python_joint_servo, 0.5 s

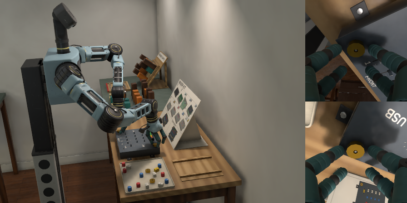R joints 45 40 -67 98 -128 75 114, 482 -150 60, 17 10 -98, -48 88 0, 31, tips 19 -24 131, 19 24 131, -19 22 130, -19 -22 130. L joints 89 28 -128 120 72 -47 -111, 294 52 60, -9 -17 -98, 89 -45 0, 36, tips 18 24 131, 19 -28 131, -19 -22 131, -19 22 131. Torso joints 831. Base. Camera 181 -1826 902, 16 93 -34, 98 -18 -4
right.servo_j([0.780, 0.703, -1.174, 1.703, -2.241, 1.307, 1.985])
right.gripper.move(0.031)
right.move_thumb(0.019, -0.024, 0.131)
right.move_index(0.019, 0.024, 0.131)
right.move_middle(-0.019, 0.022, 0.130)
right.move_ring(-0.019, -0.022, 0.130)
left.servo_j([1.550, 0.485, -2.230, 2.087, 1.261, -0.828, -1.940])
left.gripper.move(0.036)
left.move_thumb(0.018, 0.024, 0.131)
left.move_index(0.019, -0.028, 0.131)
left.move_middle(-0.019, -0.022, 0.131)
left.move_ring(-0.019, 0.022, 0.131)
torso.move(0.831)
base.move(0.000, 0.000, 0.000)

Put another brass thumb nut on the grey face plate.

right.servo_j([0.756, 0.873, -1.109, 1.852, -2.190, 1.319, 2.038])
right.move_thumb(0.019, -0.023, 0.131)
right.move_middle(-0.019, 0.024, 0.131)
right.move_ring(-0.019, -0.024, 0.131)
left.servo_j([1.672, 0.592, -2.180, 2.224, 1.301, -0.888, -1.671])
left.gripper.move(0.031)
left.move_index(0.019, -0.024, 0.131)
left.move_middle(-0.019, -0.023, 0.131)
left.move_ring(-0.019, 0.023, 0.131)
torso.move(0.830)
